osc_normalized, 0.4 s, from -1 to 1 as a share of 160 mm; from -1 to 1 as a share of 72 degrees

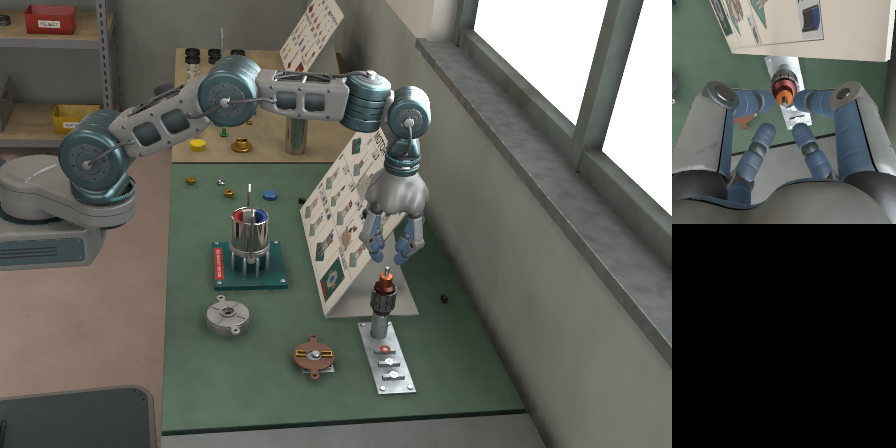R 672 -280 199, 0 0 -100, 43 -90 0, 34, tips 0 -27 157, 27 0 157, 0 26 158, -27 0 158. Base. Camera 242 -1373 919, 25 83 -50, 97 -24 8

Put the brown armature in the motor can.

[0.004, -0.003, -0.032, -0.002, 0.000, 0.002, 0.57, 0.000, 0.000, 0.000, 0.000, 0.000, 0.000, 0.000, 0.000, 0.000, 0.000, 0.000, 0.000, 0.000, 0.000, 0.000]
